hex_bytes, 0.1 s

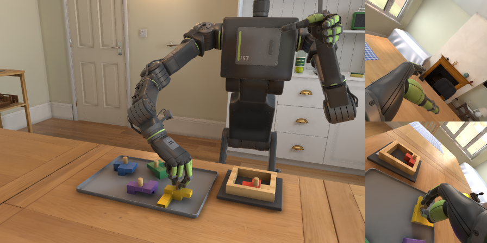R -5 411 728, 4 100 -3, 86 -5 -52, 8, tips 15 34 124, 23 56 125, 7 58 125, -9 40 59, -21 40 54. L 301 -12 743, -86 18 -49, -49 2 87, 96, tips 15 12 123, 21 -106 124, 4 -106 125, -13 -107 122, -28 -104 102. Camera 1226, 1 30 95, 100 -2 0

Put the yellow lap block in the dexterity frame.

80580C78C800800800FFF8008008008008008008008008007F480B7F97FC80A7EF800800800800800800000800800800800800800800800800800800800800800800
